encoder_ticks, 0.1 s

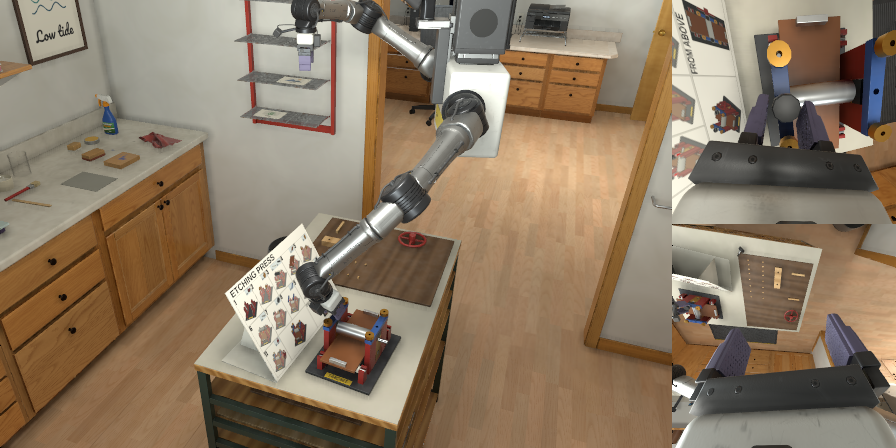R joints 122 21 -99 79 -62 98 -123, 544 -87 699, 0 0 -100, 0 -100 0, 94. L joints 64 59 -112 52 129 -73 -150, 411 556 161, -32 -39 -86, -79 62 1, 37. Torso joints 747. Base. Camera 345 1841 1195, 4 -86 -50, -100 -5 1
3433,2290,919,2948,1348,3166,653,94,2779,2723,779,2636,3512,1213,339,37,747,0,0,2048

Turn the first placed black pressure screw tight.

3433,2290,919,2947,1348,3166,653,94,2798,2749,769,2698,3472,1265,381,43,747,0,0,2048
